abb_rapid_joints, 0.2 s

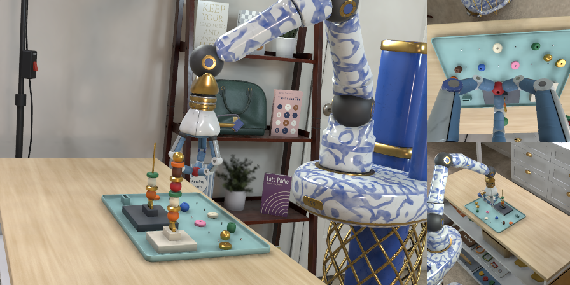R joints -24 37 -44 100 30 55 -72, 526 -67 108, 0 -1 -100, 77 64 0, 16, tips 0 -17 132, 14 8 132, -14 8 132. Torso joints 529. Camera 1315 866 406, -66 -73 -18, -75 65 9
MoveAbsJ [-23.9,37.4,-43.5,100.3,30.5,54.6,-71.6], vmax, fine, tool0;
g_MoveTo 16.3;
Set_thumb [0.0,-17.1,132.1];
Set_index [13.5,7.6,131.9];
Set_middle [-13.6,8.2,132.1];
Set_torso [528.6];

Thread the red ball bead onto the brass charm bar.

MoveAbsJ [-25.0,34.7,-46.3,94.4,26.8,63.0,-69.5], vmax, fine, tool0;
g_MoveTo 1.0;
Set_thumb [0.0,-11.1,129.1];
Set_index [5.6,3.6,126.9];
Set_middle [-5.6,3.3,127.2];
Set_torso [526.8];
